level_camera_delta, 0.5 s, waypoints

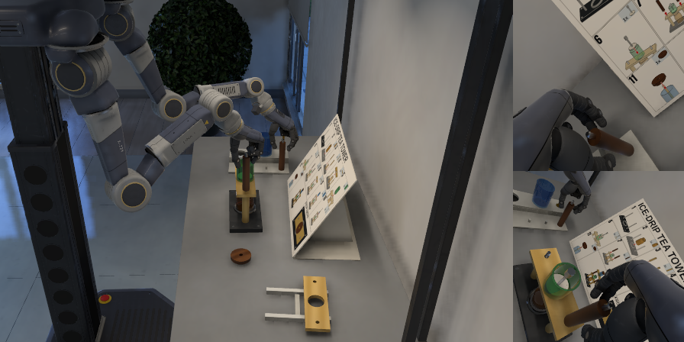R -20 711 1284, 0 100 -1, 73 0 68, 35, tips 15 22 124, 23 72 126, 6 71 125, -10 40 66, -21 39 60. L 106 835 1621, 0 100 0, -99 0 12, 35, tips 15 -22 125, 24 -72 125, 6 -72 125, -10 -40 66, -22 -39 59. Base. Camera 939, 1 50 87, 100 -2 0

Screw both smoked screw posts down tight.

R500499500500500500501t500500500i500500500m500500500l500500500 L500500500500500500479t500489499i500510500m501509500r500500499l501500500 B500500500
